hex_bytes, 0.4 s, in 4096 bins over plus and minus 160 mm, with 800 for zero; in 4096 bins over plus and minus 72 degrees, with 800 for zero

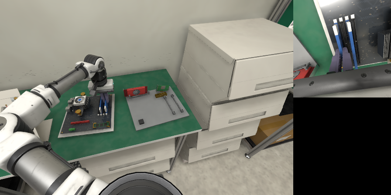R -216 538 493, 0 100 -1, -99 0 -14, 5. Base. Camera 595, 0 72 69, 100 0 0

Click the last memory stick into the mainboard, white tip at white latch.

7F8803885800800800FFE800800800
